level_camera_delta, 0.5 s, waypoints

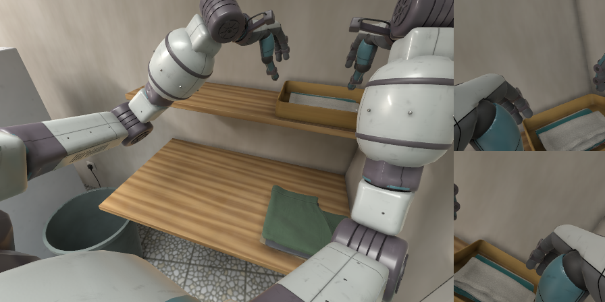R 355 152 614, 6 91 42, 28 -42 86, 67, tips 21 14 153, 30 102 155, 6 102 154. L 161 150 682, 50 84 23, -37 45 -81, 68, tips 21 -14 153, 30 -102 154, 6 -103 155. Base. Camera 1504, 1 57 82, 100 -2 0

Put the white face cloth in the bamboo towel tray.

R467493478508499497509t501496500i500504500m500504500 L464494479508501498508t500503500i500496500m500496500 B500500500
